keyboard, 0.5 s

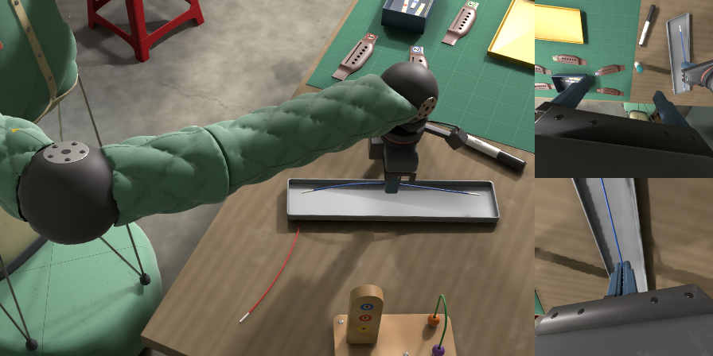R 181 991 809, -1 100 0, -2 0 -100, 1. L 297 737 1042, 0 100 0, -57 0 -82, 110. Camera 1893, -2 77 64, 100 2 0

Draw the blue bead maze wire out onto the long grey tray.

R> f20 x1
